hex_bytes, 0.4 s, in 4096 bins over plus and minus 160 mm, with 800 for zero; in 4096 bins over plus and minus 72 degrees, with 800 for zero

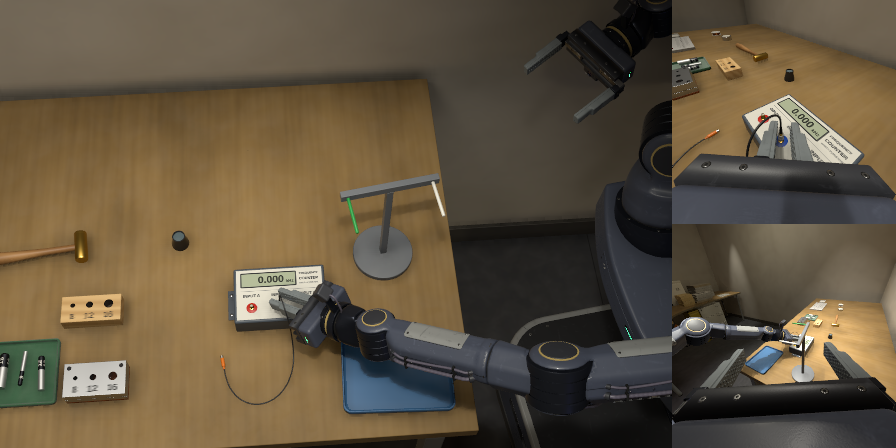R 368 1231 929, -79 22 -57, -59 -1 81, 110. L -89 1555 699, -76 43 48, 56 7 82, 17. Camera 2423, 1 88 48, 100 -1 0

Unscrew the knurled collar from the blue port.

8007FF8018008008000007F67EE7F46FD8228D5FFC
